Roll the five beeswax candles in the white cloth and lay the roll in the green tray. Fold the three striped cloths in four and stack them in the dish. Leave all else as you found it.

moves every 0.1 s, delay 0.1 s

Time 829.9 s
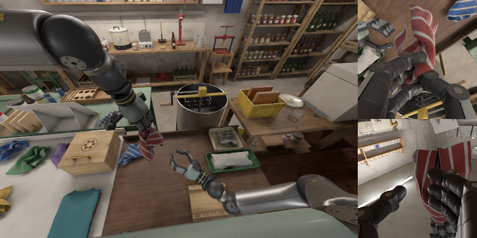C547 R496640323423485562437500422028t500476644i523522646m500522646r477522646e615610275 L468586326513598516421500562000t500505645i523503644m500490649r477506644e393506283

R494499504502500501500t500500501
R492499505502500502500t500504499i500498500m500498500r500498500e490505507
R491499506502500502500t500501500i500500501m500500501r500501500
R491499506502501502500t500505499i500498500m500498500r500498500
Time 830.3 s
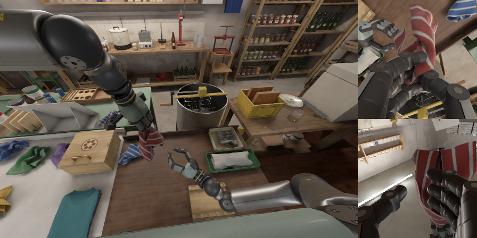C547 R493639326423482561438500422026t500478644i523521646m500521646r477521646e611612277 L468586326513598516421500562000t500505645i523503644m500490649r477506644e393506283

R491498507502501503500t500499500i500500501m500500501r500500501
R491498506502500503500i500499500m500499500
R491499506502500502500i500501500m500501500
R491498506
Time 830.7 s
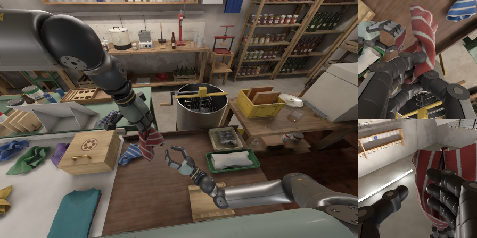C547 R489639329424477561437500422026t500478644i523521647m500521647r477521647e606616279 L468586326513598516421500562000t500505645i523503644m500490649r477506644e393506283

R491498507501501501500
R491497507
R491497506
R492497506i500499500
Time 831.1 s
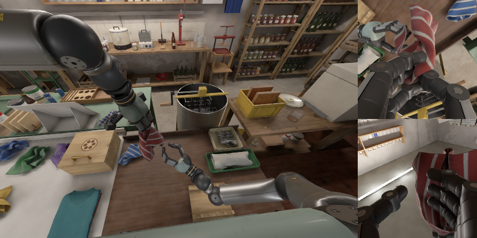C547 R485638332425475562436500423027t500477645i523522647m500522647r477521647e603617280 L468586326513598516421500562000t500505645i523503644m500490649r477506644e393506283

R492497506m500499500
R493496505
R494497504
R495498503
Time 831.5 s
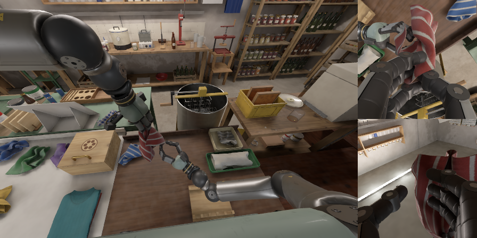C547 R482637335425475562436500423026t500477645i523521647m500521647r477521647e600618282 L468586326513598516421500562000t500505645i523503644m500490649r477506644e393506283

R496498502
hold
hold
hold
R501498499t500503501i500497500m500497500r500497500
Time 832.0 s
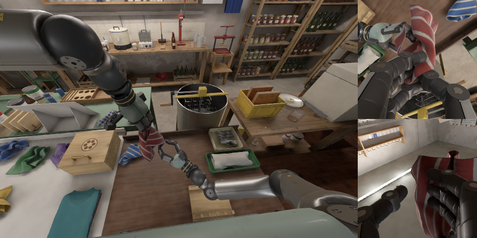C547 R481637336425476562436500423026t500477645i523521647m500521647r477521647e600618282 L468586326513598516421500562000t500505645i523503644m500490649r477506644e393506283

R501497499t500501500i500499500m500499500r500498499
R501496499t500505499i500497499m500497499r500496499
R501496499t500502500i500497500m500497500r500497500
R501496499t500505500i500495500m500495500r500495500
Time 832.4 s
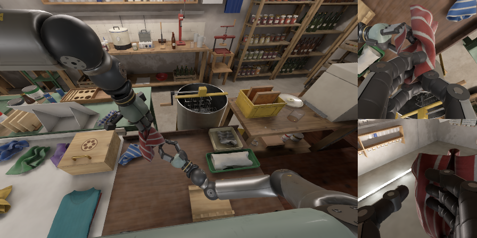C547 R481635336425476562436500423021t500480644i523518646m500518646r477518646e601617282 L468586326513598516421500562000t500505645i523503644m500490649r477506644e393506283

R501497499
Rt500504500i500495500m500495500r500495500
Rt500504500i500495500m500495500r500495500
Rt500504500i500495500m500495500r500495500
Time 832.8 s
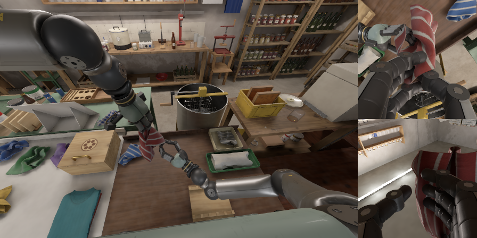C547 R482635336425476562436500423012t500484645i523513647m500513647r477513647e601617282 L468586326513598516421500562000t500505645i523503644m500490649r477506644e393506283

Rt500504500i500495500m500495500r500495500
Rt500504500i500495500m500495500r500495500
Rt500504500i500495500m500495500r500495500
Rt500504500i500495500m500495500r500495500
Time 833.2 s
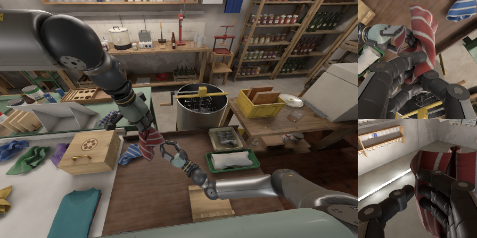C547 R482635336425476562436500423002t500488645i523507647m500507647r477507647e601617282 L468586326513598516421500562000t500505645i523503644m500490649r477506644e393506283

Rt500504500i500495500m500495500r500495500
Rt500505500i500495500m500494500r500495500
Rt500506500i500495500m500493499r500495500
Rt500505500m500496499
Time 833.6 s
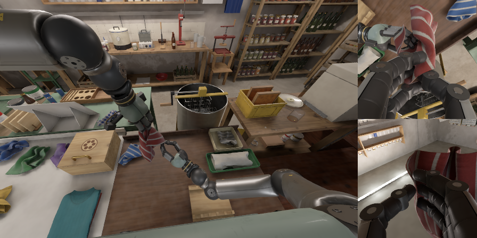C547 R482635336425476562436500423000t500489646i523502647m500506649r477502647e601617282 L468586326513598516421500562000t500505645i523503644m500490649r477506644e393506283

Rt500507497i500497499m500493497r500497499
Rt500512495i500495498m500490496r500495498
Rt500515493i500494497m500488495r500494497
hold
hold
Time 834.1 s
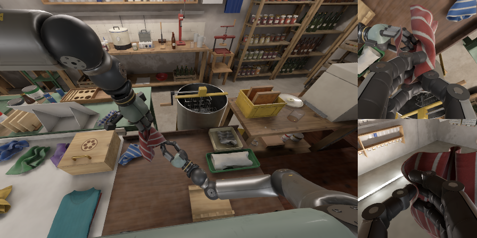C547 R482635336425476562436500423000t500490646i523496645m500507649r477496645e601617282 L468586326513598516421500562000t500505645i523503644m500490649r477506644e393506283

Rm500487495
hold
hold
hold
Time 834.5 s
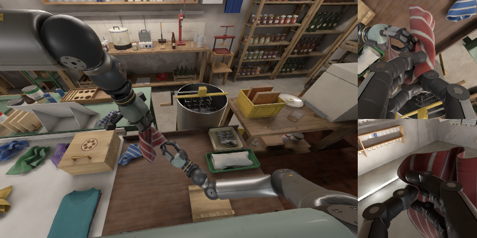C547 R482635336425476562436500423000t500491646i523495644m500508649r477495644e601617282 L468586326513598516421500562000t500505645i523503644m500490649r477506644e393506283

hold
hold
hold
hold
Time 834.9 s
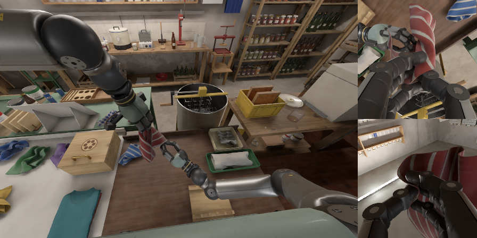C547 R482635336425476562436500423000t500491646i523495644m500508649r477495644e601617282 L468586326513598516421500562000t500505645i523503644m500490649r477506644e393506283

hold
hold
hold
hold
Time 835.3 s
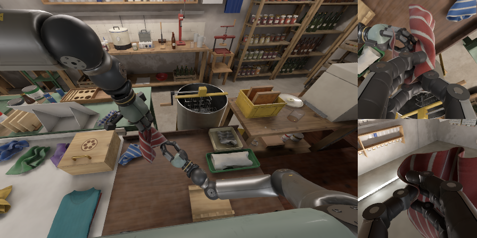C547 R482635336425476562436500423000t500491646i523495644m500508649r477495644e601617282 L468586326513598516421500562000t500505645i523503644m500490649r477506644e393506283

hold
hold
hold
hold
